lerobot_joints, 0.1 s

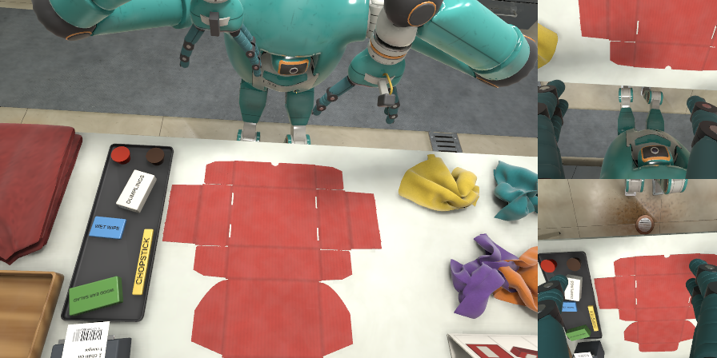R joints 132 70 -45 119 131 -115 3, 337 -159 288, 0 0 -100, 0 100 0, 126, tips 0 -75 146, 12 74 147, -12 74 147. L joints 131 59 -54 103 -63 115 -7, 426 112 272, 0 0 -100, 0 -100 0, 126, tips 0 75 145, 12 -74 147, -12 -74 147. Torso joints 350. Base. Camera 813 -88 742, -43 6 -90, -1 100 7
{"right_j1.pos": 131.6, "right_j2.pos": 70.3, "right_j3.pos": -45.3, "right_j4.pos": 118.8, "right_j5.pos": 131.3, "right_j6.pos": -115.5, "right_j7.pos": 3.2, "right_grip.pos": 100, "right_thumb_x.pos": 0.0, "right_thumb_y.pos": -74.9, "right_thumb_z.pos": 145.6, "right_index_x.pos": 11.5, "right_index_y.pos": 73.6, "right_index_z.pos": 146.7, "right_middle_x.pos": -11.5, "right_middle_y.pos": 73.6, "right_middle_z.pos": 146.7, "left_j1.pos": 131.2, "left_j2.pos": 59.2, "left_j3.pos": -53.7, "left_j4.pos": 102.7, "left_j5.pos": -63.2, "left_j6.pos": 115.2, "left_j7.pos": -7.3, "left_grip.pos": 100, "left_thumb_x.pos": 0.0, "left_thumb_y.pos": 75.1, "left_thumb_z.pos": 145.4, "left_index_x.pos": 11.5, "left_index_y.pos": -74.1, "left_index_z.pos": 146.5, "left_middle_x.pos": -11.5, "left_middle_y.pos": -74.1, "left_middle_z.pos": 146.5, "t1.pos": 350.0, "forward.pos": 0.0, "left.pos": 0.0, "turn_left.pos": 0.0}

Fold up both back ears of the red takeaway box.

{"right_j1.pos": 131.5, "right_j2.pos": 70.5, "right_j3.pos": -45.2, "right_j4.pos": 118.8, "right_j5.pos": 131.3, "right_j6.pos": -115.5, "right_j7.pos": 3.0, "right_grip.pos": 100, "right_thumb_x.pos": 0.0, "right_thumb_y.pos": -74.9, "right_thumb_z.pos": 145.6, "right_index_x.pos": 11.5, "right_index_y.pos": 73.6, "right_index_z.pos": 146.8, "right_middle_x.pos": -11.5, "right_middle_y.pos": 73.6, "right_middle_z.pos": 146.8, "left_j1.pos": 131.3, "left_j2.pos": 59.0, "left_j3.pos": -53.8, "left_j4.pos": 102.6, "left_j5.pos": -63.2, "left_j6.pos": 115.2, "left_j7.pos": -7.3, "left_grip.pos": 100, "left_thumb_x.pos": 0.0, "left_thumb_y.pos": 75.1, "left_thumb_z.pos": 145.4, "left_index_x.pos": 11.5, "left_index_y.pos": -74.1, "left_index_z.pos": 146.5, "left_middle_x.pos": -11.5, "left_middle_y.pos": -74.1, "left_middle_z.pos": 146.5, "t1.pos": 350.0, "forward.pos": 4.7, "left.pos": 15.2, "turn_left.pos": -0.3}
